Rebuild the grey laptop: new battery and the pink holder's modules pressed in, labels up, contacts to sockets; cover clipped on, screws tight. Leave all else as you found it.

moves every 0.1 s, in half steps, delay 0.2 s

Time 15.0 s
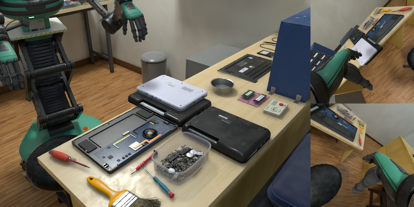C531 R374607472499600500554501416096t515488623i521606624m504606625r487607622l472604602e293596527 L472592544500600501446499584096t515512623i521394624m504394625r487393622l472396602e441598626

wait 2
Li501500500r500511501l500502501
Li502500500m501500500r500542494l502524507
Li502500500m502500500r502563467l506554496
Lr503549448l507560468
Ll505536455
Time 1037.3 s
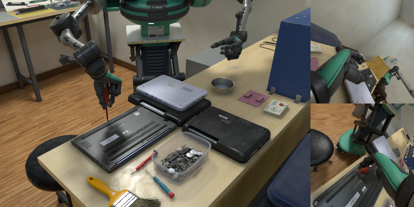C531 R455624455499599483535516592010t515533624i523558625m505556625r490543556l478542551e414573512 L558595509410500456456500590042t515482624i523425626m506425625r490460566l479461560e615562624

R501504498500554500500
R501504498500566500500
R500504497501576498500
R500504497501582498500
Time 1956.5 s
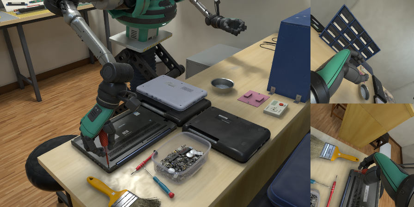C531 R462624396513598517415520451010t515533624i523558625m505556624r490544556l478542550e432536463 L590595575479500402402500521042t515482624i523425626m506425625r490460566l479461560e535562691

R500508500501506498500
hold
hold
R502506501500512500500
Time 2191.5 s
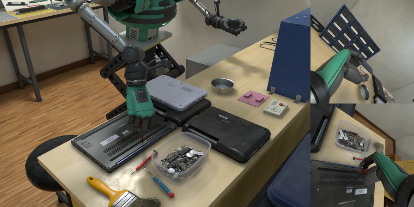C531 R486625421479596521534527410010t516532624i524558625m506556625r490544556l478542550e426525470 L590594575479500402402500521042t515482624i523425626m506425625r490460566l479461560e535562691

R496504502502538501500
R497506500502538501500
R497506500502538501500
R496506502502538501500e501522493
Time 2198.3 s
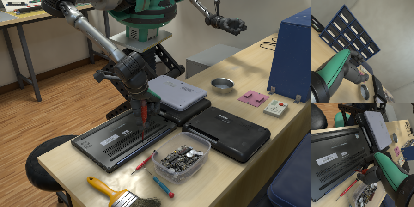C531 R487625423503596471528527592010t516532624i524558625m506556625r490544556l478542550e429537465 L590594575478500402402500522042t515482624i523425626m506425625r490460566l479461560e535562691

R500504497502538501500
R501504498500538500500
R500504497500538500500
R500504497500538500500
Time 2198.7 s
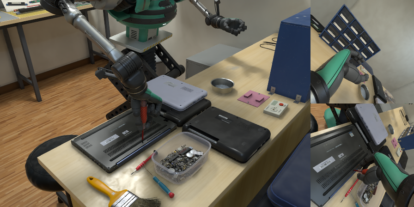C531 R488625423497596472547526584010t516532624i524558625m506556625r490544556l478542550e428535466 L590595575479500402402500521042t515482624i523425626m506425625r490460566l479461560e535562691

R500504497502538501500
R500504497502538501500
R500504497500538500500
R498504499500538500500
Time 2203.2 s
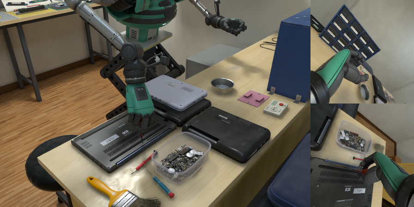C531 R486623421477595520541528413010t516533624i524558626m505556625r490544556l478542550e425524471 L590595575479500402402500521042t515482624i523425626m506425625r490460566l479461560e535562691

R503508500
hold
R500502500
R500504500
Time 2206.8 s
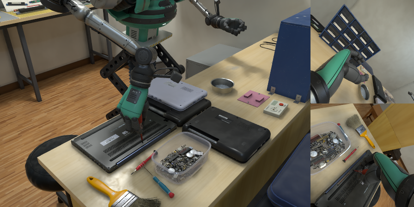C531 R485625422504595530451528417010t515532624i524558625m505556625r490544556l478542550e429533466 L590595575479500402402500521042t515482624i523425626m506425625r490460566l479461560e535562691

R499506502500538500500
R499506502500538500500t501516495
R500506503502538501500
R500506503502538501500
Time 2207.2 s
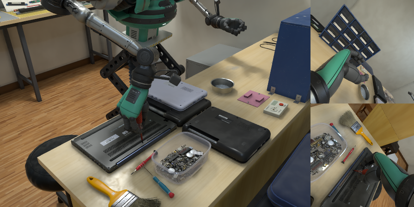C531 R485625422509595529437528427010t515532624i524558625m505556625r490544556l478542550e429535465 L590595575479500402402500521042t515482624i523425626m506425625r490460566l479461560e535562691

R500508503501538498500
R499508504501538498500
R499506504502538501500
R500506503502538501500
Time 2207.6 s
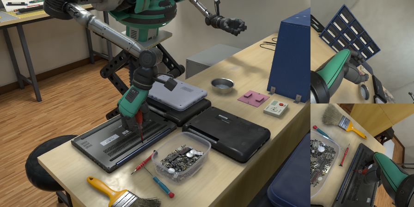C531 R485625422516595526420528447010t515532624i524558625m505556625r490544556l478542550e430538464 L590594575478500402402500522042t515482624i523425626m506425625r490460566l479461560e535562691

R500506503500540500500
R499506504500538500500
R499506504503538500500
R500506503503536500500
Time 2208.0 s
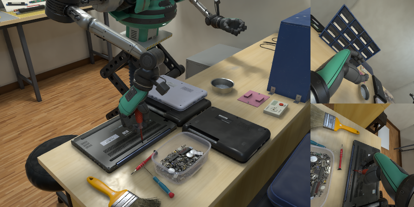C531 R485625423522595520408528471010t515532624i524558625m505556625r490544556l478542550e431540463 L590595575479500402402500521042t515482624i523425626m506425625r490460566l479461560e535562691

R502506501500524500500
hold
hold
R502506501502516501500
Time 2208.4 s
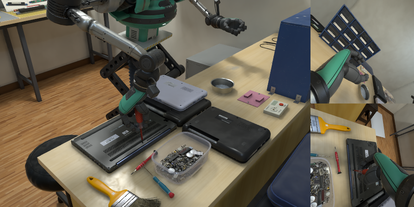C531 R485625423527595514404528493010t515532624i524558625m505556625r490544556l478542550e432542463 L590594575479500402402500521042t515482624i523425626m506425625r490460566l479461560e535562691

R500506503502530501500
R500506503501538498500
R502506504501538498500
R502506504502538501500
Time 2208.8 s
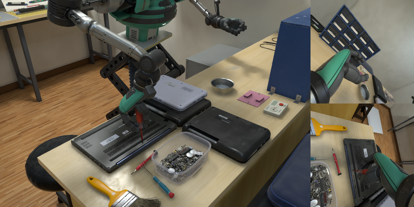C531 R485625423527596511404527504010t515532624i524558625m505556625r490544556l478542550e432543463 L590595575479500402402500521042t515482624i523425626m506425625r490460566l479461560e535562691

R502506504502538501500
R500506503502538501500
R500506503501538498500
R502506501501538498500
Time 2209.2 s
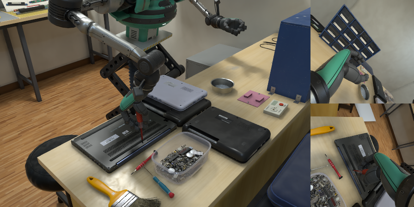C531 R485625424530595503408527530010t515532624i524558625m505556625r490544556l478542550e432544462 L590594575479500402402500521042t515482624i523425626m506425625r490460566l479461560e535562691

R502506501502540501500
R503506503502540501500
R502506501502538501500
R502506501500538500500
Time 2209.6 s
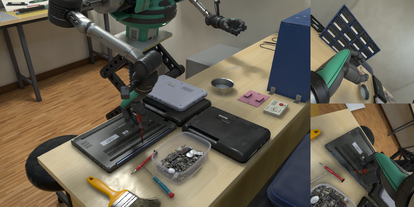C531 R486625424529595495420527554010t515532624i524558625m505556625r490544556l478542550e432544462 L590594575479500402402500521042t515482624i523425626m506425625r490460566l479461560e535562691

R502506501501536498500
R502506501501522498500
R501506498
R501506498502502501500
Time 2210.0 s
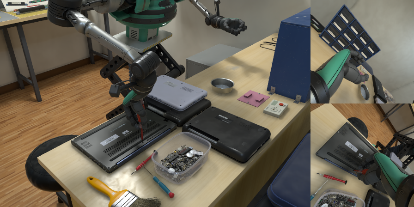C531 R486625424527595487437528573010t515532624i524558625m505556625r490544556l478542550e432543463 L590595575479500402402500521042t515482624i523425626m506425625r490460566l479461560e535562691

hold
hold
R500506500500516500500
R502506501500532500500
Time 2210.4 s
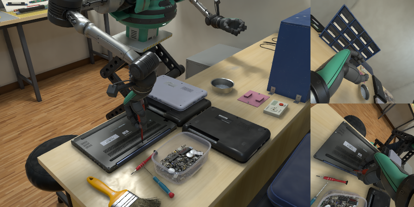C531 R486625424526596487440527575010t515532624i524558625m505556625r490544556l478542550e432543463 L590595575479500402402500521042t515482624i523425626m506425625r490460566l479461560e535562691

R503506500500538500500
R503506500501538498500
R503506500501538498500
R503506500500538500500
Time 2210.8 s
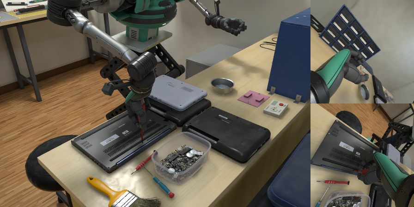C531 R486625424523595482454527585010t515532624i524558625m505556625r490544556l478542550e432542463 L590594575479500402402500521042t515482624i523425626m506425625r490460566l479461560e535562691

R503506500502538501500
R503506500503538500500
R503506500501538498500e495496503
R503506500500538500500
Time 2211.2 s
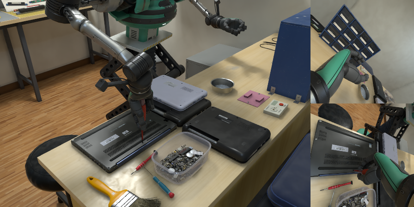C531 R487625424518596476479527594010t515532624i524558625m505556625r490544556l478542550e431540463 L590594575479500402402500521042t515482624i523425626m506425625r490460566l479461560e535562691

R503506500500540500500
R501506498501540498500
R501506498501538498500
R501506498501536498500
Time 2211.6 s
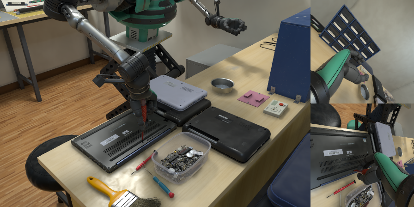C531 R487625424510595472506527596010t515532624i524558625m505556625r490544556l478542550e430539464 L590594575478500402402500522042t515482624i523425626m506425625r490460566l479461560e535562691

R501506498500524500500
hold
hold
R500506500503514500500
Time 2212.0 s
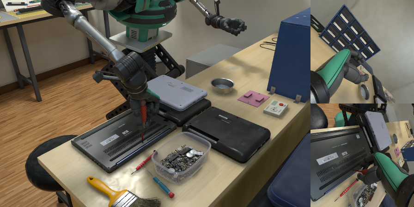C531 R487625423504595470528527592010t515532624i524558625m505556625r490544556l478542550e429536465 L590594575479500402402500521042t515482624i523425626m506425625r490460566l479461560e535562691

R501506498503530500500
R501506498500538500500
R501506498500538500500
R500506497500538500500
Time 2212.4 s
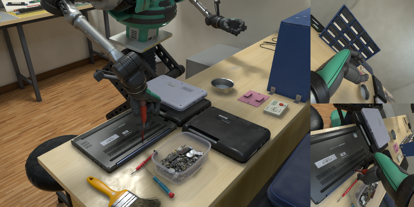C531 R487625423501596471538527589010t515532624i524558625m505556625r490544556l478542550e428535466 L590594575479500402402500521042t515482624i523425626m506425625r490460566l479461560e535562691

R500506497502538501500
R500506497502538501500
R500506497500538500500e492492507
R500506497500540500500
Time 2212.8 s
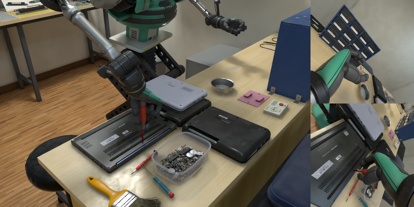C531 R487625423493595471560527575010t515532624i524558625m505556625r490544556l478542550e428532467 L590594575479500402402500521042t515482624i523425626m506425625r490460566l479461560e535562691

R500506497500540500500t502516495i498490496
R500506497500538500500
R500506497500538500500
R500506497502538501500
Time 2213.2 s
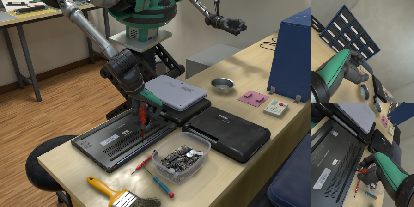C531 R487625422485595474579527555010t515533624i524558625m505556625r490544556l478542550e427530468 L590594575479500402402500521042t515482624i523425626m506425625r490460566l479461560e535562691

R498506499503536500500
R498506499501522498500
R497506500500508500500
hold
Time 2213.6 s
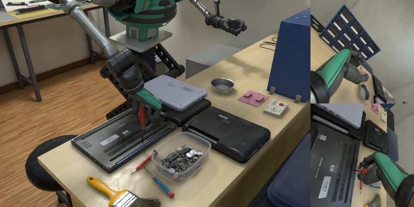C531 R487625422478596480591527532010t515532624i524558625m505556625r490544556l478542550e427526469 L590595575479500402402500521042t515482624i523425626m506425625r490460566l479461560e535562691

hold
R497494500
R497484500500494500500
R498484499500456500500
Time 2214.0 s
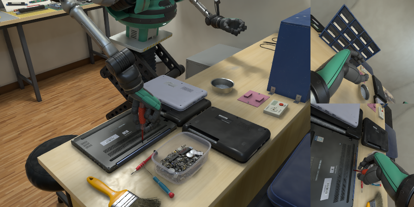C531 R487625422478595480592527529010t515532624i524558625m505556625r490544556l478542550e427526469 L590595575479500402402500521042t515482624i523425626m506425625r490460566l479461560e535562691

R497492503500414500500
R496498502500394500500
R494500501500390500500
R494500501500388500500
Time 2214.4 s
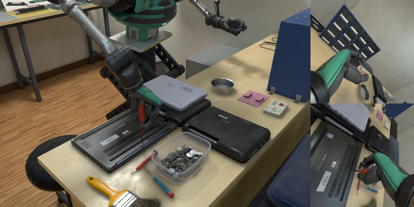C531 R487623422485595474578527556010t516532624i524558625m505556625r490544556l478542550e426528469 L590594575479500402402500521042t515482624i523425626m506425625r490460566l479461560e535562691

R494500498499388502500
R494500498499390502500
R494500495499390502500
R494500495499390502500
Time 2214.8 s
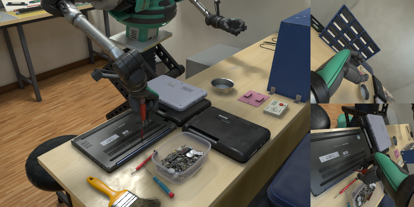C531 R487623422508596472514527595010t516532624i524558625m505556625r490544556l478542550e429537465 L590594575479500402402500521042t515482624i523425626m506425625r490460566l479461560e535562691

R495500496499388502500
R497500495499388502500
R497500495499390502500
R497500495497390500500
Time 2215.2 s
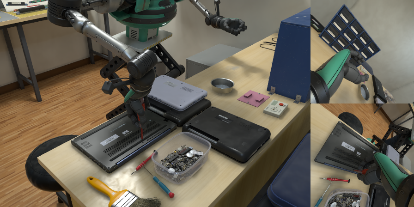C531 R486623422526595486441527576010t516532624i524558625m505556625r490544556l478542550e432543463 L590594575479500402402500521042t515482624i523425626m506425625r490460566l479461560e535562691

R499500494497390500500
R501498496497390500500
R501498496497390500500e488476508
R503500497500390500500
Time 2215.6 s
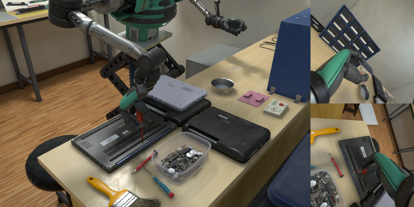C531 R486623422528595509404528510010t516532624i524558625m505556625r490544556l478542550e432543462 L590594575479500402402500521042t515482624i523425626m506425625r490460566l479461560e535562691

R503500497500390500500
R501500498498390499500
R503498500498390499500
R504500501498390499500
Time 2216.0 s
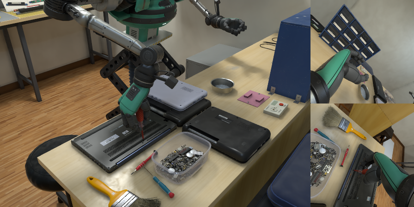C531 R486623421513595527427528438010t516532624i524558625m505556625r490544556l478542550e430537465 L590594575479500402402500521042t515482624i523425626m506425625r490460566l479461560e535562691

R506500502498390499500
R506500502498390499500
R503500503498398499500e486474520
R502500501500434497500
